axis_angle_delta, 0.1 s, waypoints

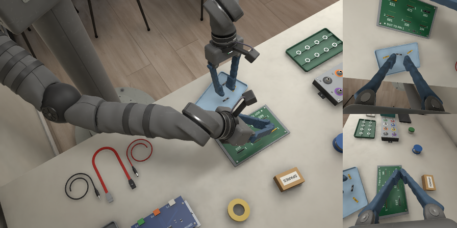R 766 72 85, 45 64 -62, 89 -36 28, 0. L 601 129 56, 23 -19 -95, -33 -94 10, 23. Camera 811 -296 811, -34 31 -89, 78 61 -9

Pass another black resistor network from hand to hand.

right position: -0.3 -1.2 0.4; rotation: 0.80 0.52 0.28 0.5
left position: 0.2 -0.3 -2.1; rotation: 0.62 0.79 0.00 14.2
